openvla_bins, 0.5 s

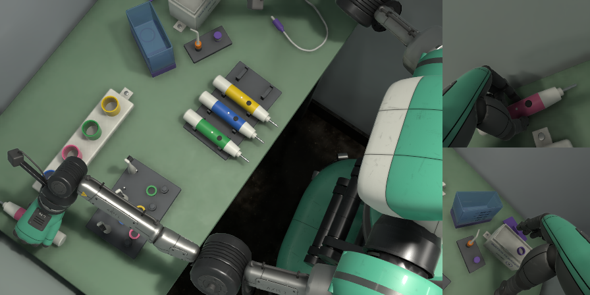R 14 -312 1222, -1 26 97, -91 -41 10, 96, tips 15 -12 123, 21 106 124, 4 106 125, -13 107 122, -28 104 102. L -398 161 1285, -26 15 95, 50 -82 27, 13, tips 15 -24 124, 15 -61 125, 6 -44 72, -10 -40 63, -21 -40 57. Base. Camera 1309, 2 -26 -97

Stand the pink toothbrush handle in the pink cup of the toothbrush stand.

128 128 128 128 128 128 255 128 128 128 128 128 128 128 128 128 128 128 128 128 128 128 130 120 106 128 128 128 0 128 128 128 128 128 128 128 128 124 128 127 124 128 127 126 128 128 128
